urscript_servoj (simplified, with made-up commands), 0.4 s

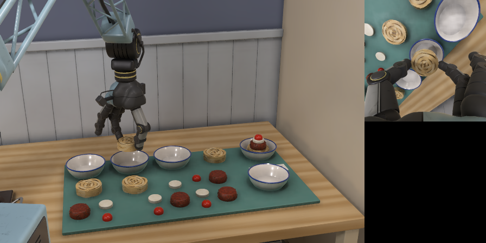R joints 11 53 5 81 -5 47 -54, 839 -107 96, -1 0 -100, 65 76 0, 62, tips 0 -45 176, 30 105 170, 0 40 178, -30 105 170. Torso joints 589. Base. Camera -419 -373 665, 92 8 -38, 8 -100 -1
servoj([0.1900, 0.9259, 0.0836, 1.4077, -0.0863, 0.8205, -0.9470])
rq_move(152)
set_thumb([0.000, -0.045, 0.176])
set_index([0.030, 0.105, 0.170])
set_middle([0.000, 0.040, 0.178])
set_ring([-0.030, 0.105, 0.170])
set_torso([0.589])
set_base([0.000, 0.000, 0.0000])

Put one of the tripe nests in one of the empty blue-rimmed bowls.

servoj([0.1870, 0.9350, 0.0843, 1.3897, -0.0869, 0.8202, -0.9449])
rq_move(176)
set_thumb([0.000, -0.041, 0.175])
set_middle([0.000, 0.035, 0.177])
set_base([0.000, 0.000, -0.0001])
